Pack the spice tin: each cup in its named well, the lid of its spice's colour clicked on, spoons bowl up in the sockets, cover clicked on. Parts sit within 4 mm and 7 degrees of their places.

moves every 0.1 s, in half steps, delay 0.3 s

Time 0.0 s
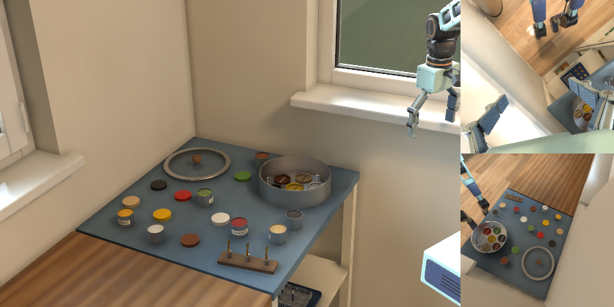C528 R625687620500600500418500443138e637576543

hold
B504499505
B514497517
B528494533
B541492547
B550490558
B557489566
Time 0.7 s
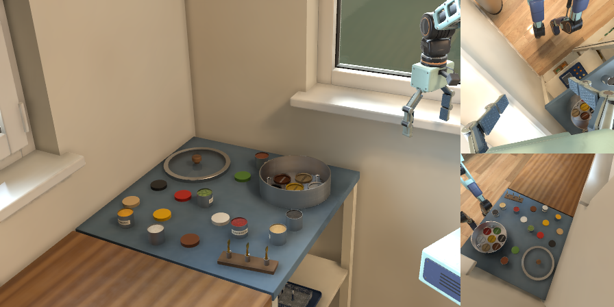C528 R617687624499600501421500439138e633576548

B560489570
B559490569
B553491563
B545492554
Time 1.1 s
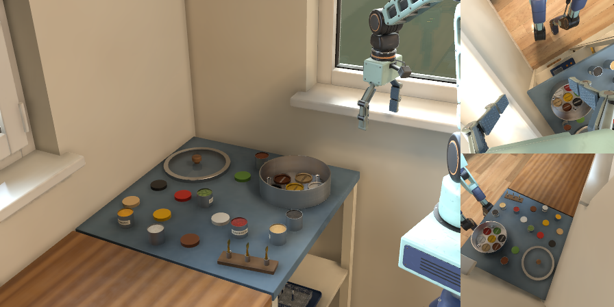C528 R583687640499600500434500425138e614576568

B533493539
B519496523
hold
hold
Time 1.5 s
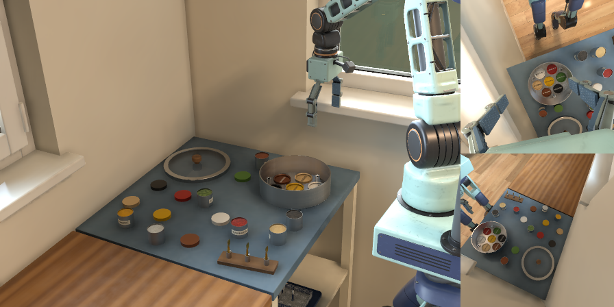C528 R552687648500600500447500415138e595576582

hold
hold
hold
hold
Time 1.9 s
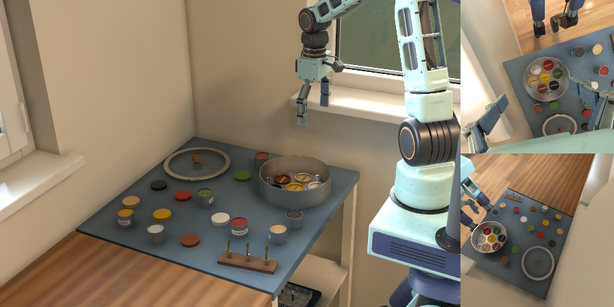C528 R550687648500600500448500414138e593576583

R468504491502500502460
R434512482502500504460
R413518476502498504460
R405520475504498506460
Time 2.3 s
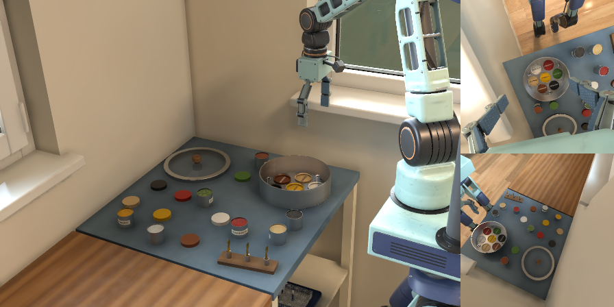C528 R545688647498600501448500414131e592576583

R399520471506498508460
R399522471504500508464
R399522473504500506500
R399522473504498506500
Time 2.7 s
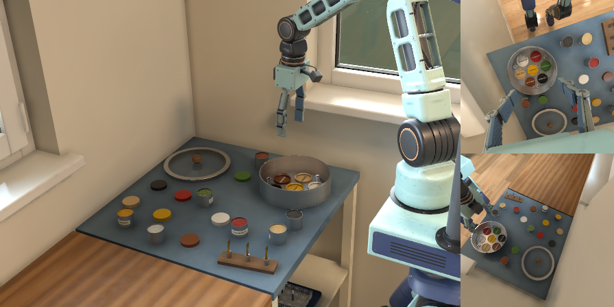C528 R527691642495600503449500414083e586578586

R401522471504498508500
R401522473504500508500
R401522475504498508500
R397522473504498508500
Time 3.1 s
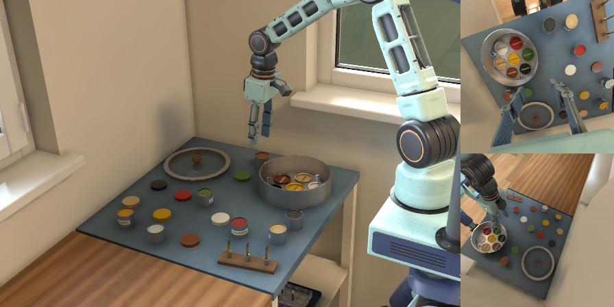C528 R505696635490599506450500413062e575583589

R401522473506500508500
R401522473506500508500
R399522473504498508500
R401522473504498508500
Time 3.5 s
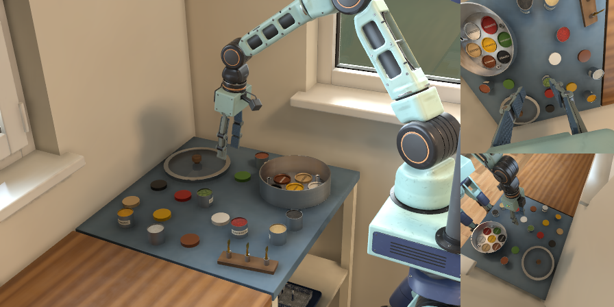C528 R484701629486599508450500413062e563589591

R401522473504498508500
R399522471504498508500
R399522473504500508500
R403522475506500508500
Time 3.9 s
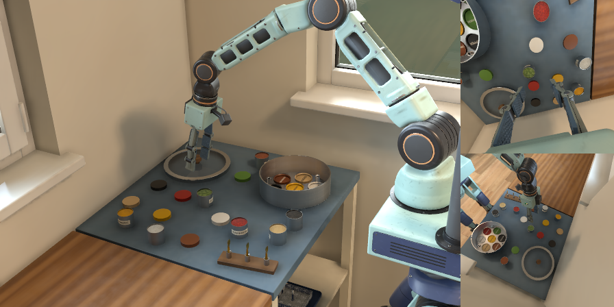C528 R462706623481598511451500413062e549598590

R403522475506498508500e442562488
R401524473504498508500
R401528475504500508500
R407532475504500508500
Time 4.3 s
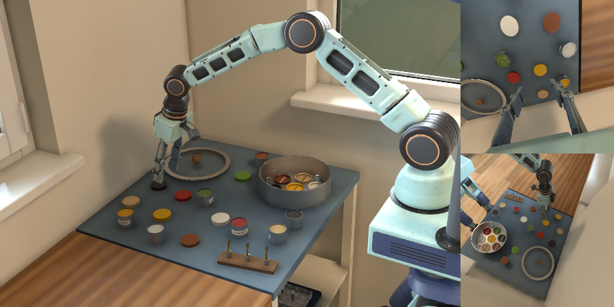C528 R440711617476596513452500412062e536611587

R425538480504498508500
R448540489504498506500
R474534495
R492526500
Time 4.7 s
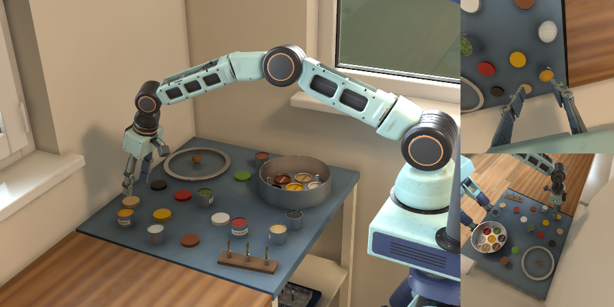C528 R421718611472595515452500412062e524629582

hold
R500504500500500502500
R500500500
hold
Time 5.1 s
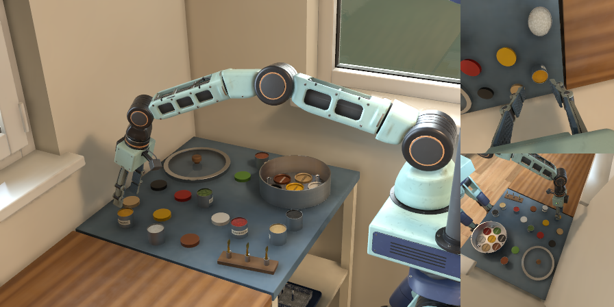C528 R418724611471594516453500412062e521635581

hold
hold
R496500488
R495502480
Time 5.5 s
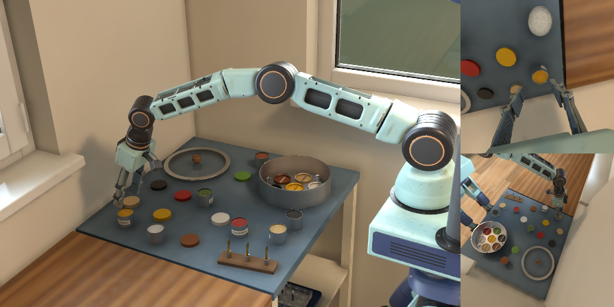C528 R418724611470594516453500412062e521634581

R496510482500500502500
R498516494
R500512500
hold
hold
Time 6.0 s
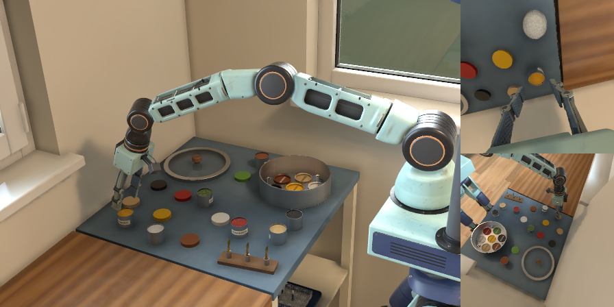C528 R417725607469594516453500412062e521634580

hold
hold
R500524500
R500546500
R500548500
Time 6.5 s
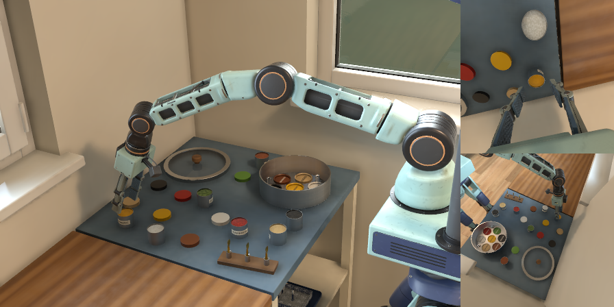C528 R417726607469594516453499412062e521635580

R500534500
R502518500
R500508500
hold
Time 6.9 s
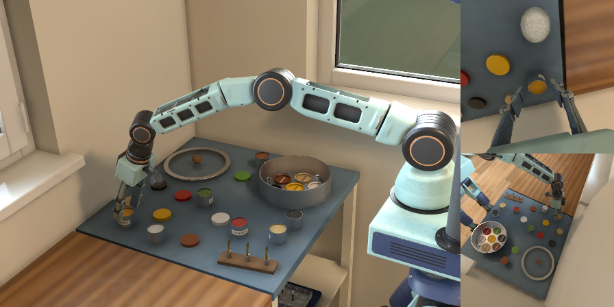C528 R417734607469594516453499412062e520639580

R500500500500500500478
hold
hold
hold
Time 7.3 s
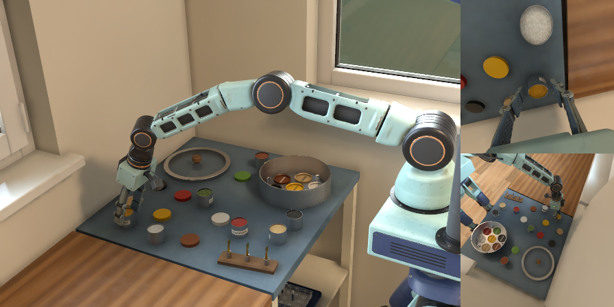C528 R417736607469594516453499412062e520640580

hold
hold
R502496500500500500493
R516474504500500500504
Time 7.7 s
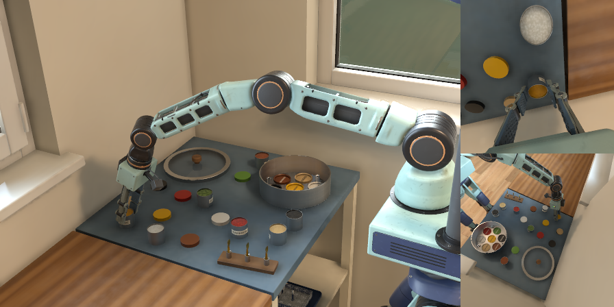C528 R417736607469594516453499412045e520640580

R536452511
R565448520
R587464524
R597476529
R603482531
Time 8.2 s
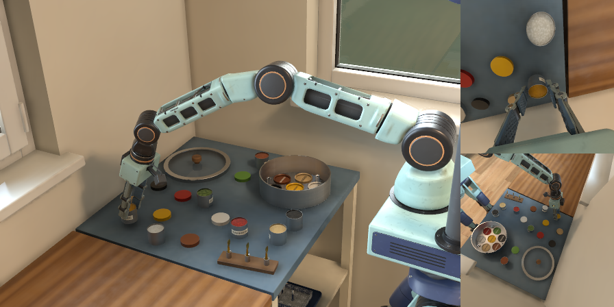C528 R422729609469593516453499412045e525626583

R601484529
R603484529
R599484529
R599486531
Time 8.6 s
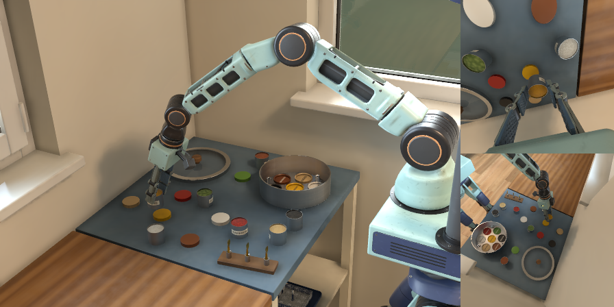C528 R446724617468593516453499412045e538608587

R599486531
R601484531e567460520
R599484529e567464520
R601484531
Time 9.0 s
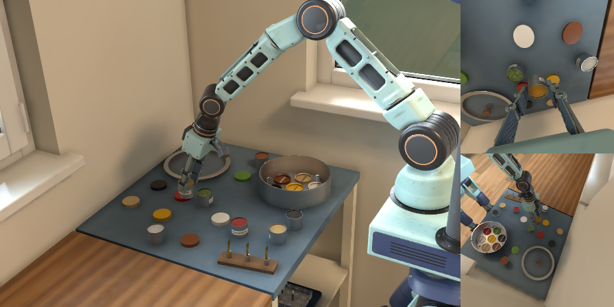C528 R465721623468593516453499412045e552596590

R597484531498502498500
R601484531
R599486531
R599486531
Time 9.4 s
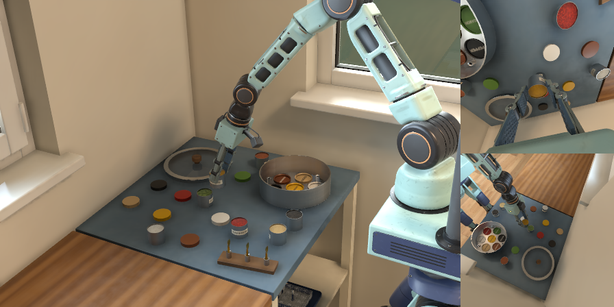C528 R490717631469594516452500412045e567588593

R601484531
R601484531
R597490531
R595502531
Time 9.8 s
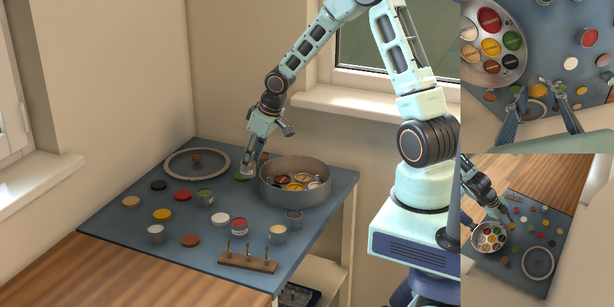C528 R509714637469594516452500412045e584583594

R585528526
R567554520
R540568513
R516564504
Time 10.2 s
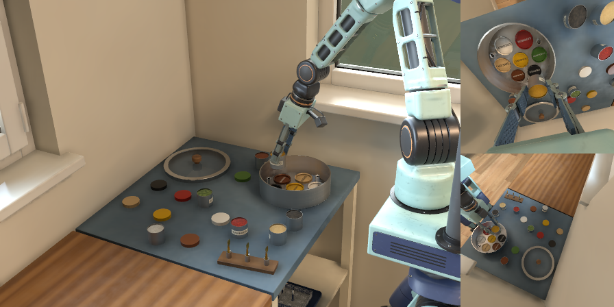C528 R531713643469594516452500412045e598582596

R504546500
R500528500
R500512500
hold
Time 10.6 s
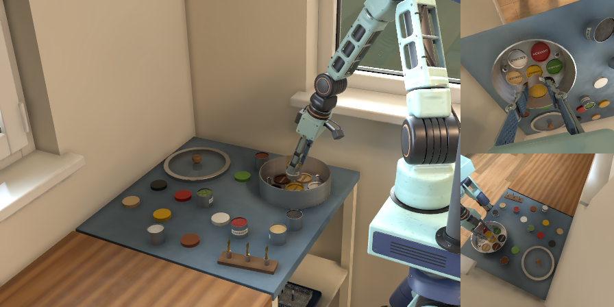C528 R538727646470594516452499412045e597588605

hold
hold
hold
R502512500
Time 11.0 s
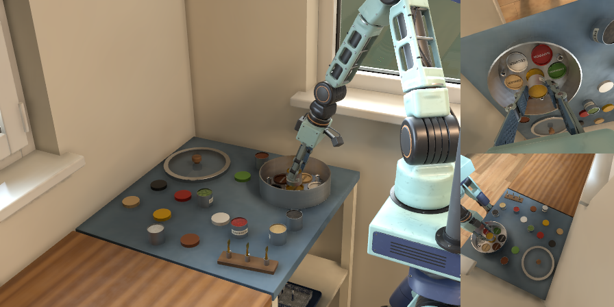C528 R538729646470594516452500412045e595589606

R504524502
R502524502
R500518500
R500512498
R500508500
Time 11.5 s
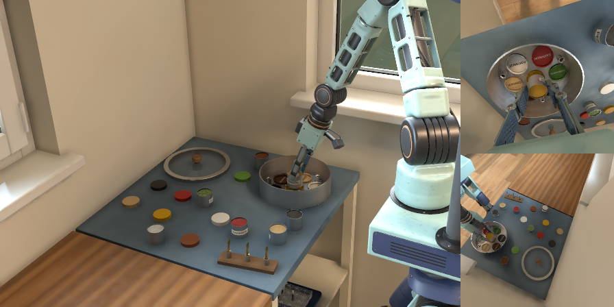C528 R539733646470594516452500412045e594591608

R500504500
R500502500
hold
hold
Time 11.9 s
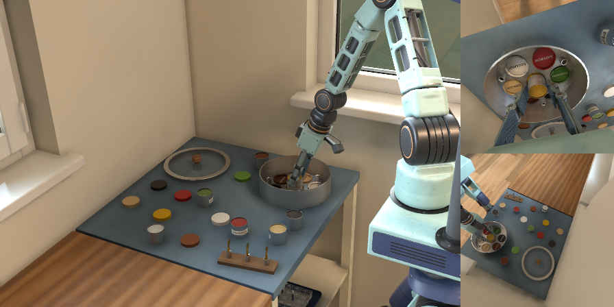C528 R539735646470594516452500412045e593592609

R500502500500500500510
R500502500500500500508
hold
hold
R500488500
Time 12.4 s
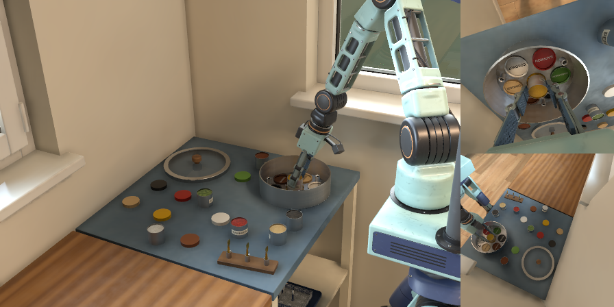C528 R539735646470594516452500412053e592592609

R500468500
R496454508500506500500
R485448522500518498500
R473456539498528498500
